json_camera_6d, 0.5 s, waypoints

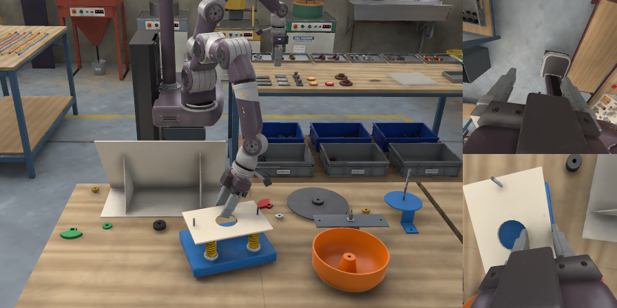R -25 166 1445, -42 86 27, -32 -42 85, 47. L 203 -424 2153, -2 89 45, 4 45 -89, 94. Base. Camera 914, 2 -89 -45
{"right": {"position": [-0.025, 0.166, 1.445], "rotation": [-0.848, -0.273, -0.454, -0.318, -0.423, 0.849], "gripper": 0.047}, "left": {"position": [0.203, -0.424, 2.153], "rotation": [0.999, -0.004, 0.047, 0.043, 0.449, -0.893], "gripper": 0.094}, "base": [0.000, 0.000, 0.000]}

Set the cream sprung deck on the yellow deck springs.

{"right": {"position": [-0.025, 0.167, 1.445], "rotation": [-0.850, -0.274, -0.450, -0.318, -0.415, 0.853], "gripper": 0.059}, "left": {"position": [0.203, -0.424, 2.152], "rotation": [0.999, -0.003, 0.047, 0.043, 0.447, -0.893], "gripper": 0.094}, "base": [0.000, 0.000, 0.000]}
